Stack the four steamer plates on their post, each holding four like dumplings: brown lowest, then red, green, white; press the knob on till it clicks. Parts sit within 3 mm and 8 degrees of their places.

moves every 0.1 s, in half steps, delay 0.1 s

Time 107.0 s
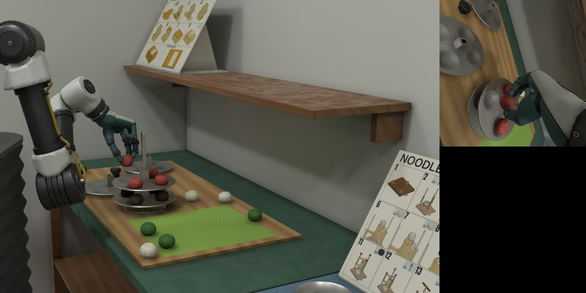C512 R439590646532592479556500583027t514525624i524566625m506566625r490542557l478541552e411590571

hold
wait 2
R498498502
hold
hold
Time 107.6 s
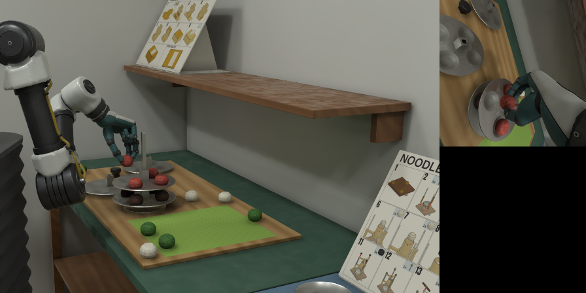C512 R439590646532592478556500583026t514525624i524566625m506566625r490542557l478541552e411590572

hold
R494530502
R494558504t502507499
R494560502
R496536500
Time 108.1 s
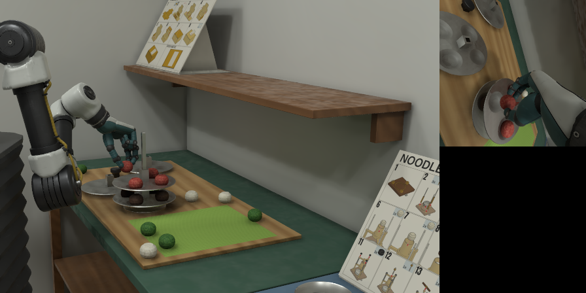C512 R438596647532592478556500583026t514525624i524566625m506566625r490542557l478541552e409590568

R498516500
R498504500
R498498500
hold
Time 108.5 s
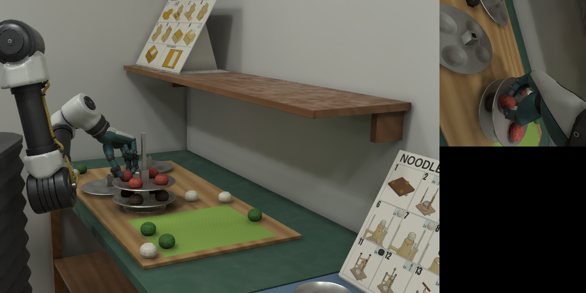C512 R438602647532592478556500583026t515525624i524566625m506565625r490542557l478541552e407590565

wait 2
Rt500503500i500498500m500499500
Rt499500500i500499500m500499500
R498496502t500498500i500502500m500502500
R498490502t500496500i500505500m500504500
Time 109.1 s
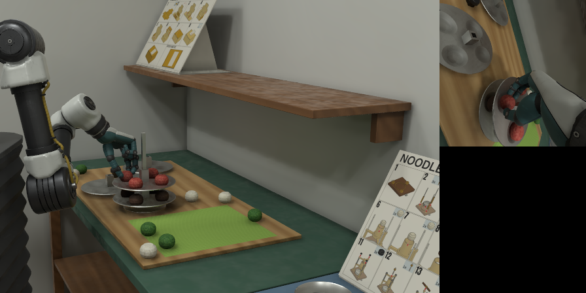C512 R438602647532592478556500583028t514524625i524567626m506566625r490542557l478541552e407590565

R498472500t501493500i500509500m500509500r500500502l500500502
R496456506502502502500t501496500i500507500
R496456536507506508500r500498506l501497503
R497468570511510515500l501498503
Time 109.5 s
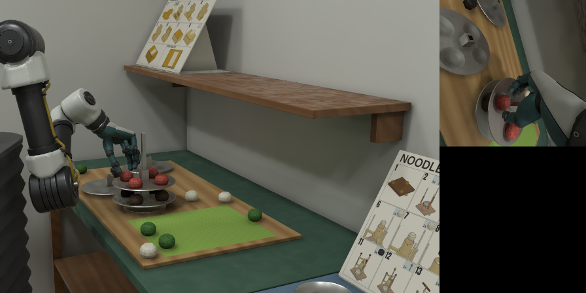C512 R438597647532592479556500583041t515518625i524575626m506574625r490542559l478541554e409590568

R500488596515514521500r500499504l501499503
R501504606520516523500l500500502
R503514606522516523500r500500502l500500502
R503514604522516525500l500500502
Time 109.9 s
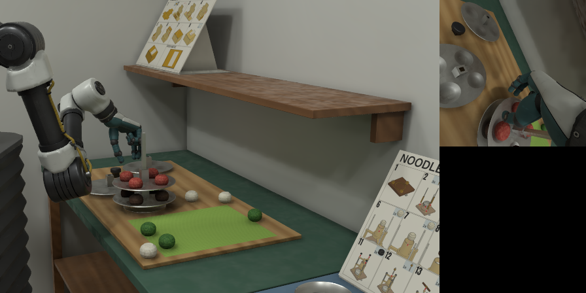C512 R438594665518597487563499577043t515518624i524576626m506575625r490540564l479539557e413589585

R505516604524516524500
R505518604526516524500r500500501
R505518604528516522500
R505518604528516522500
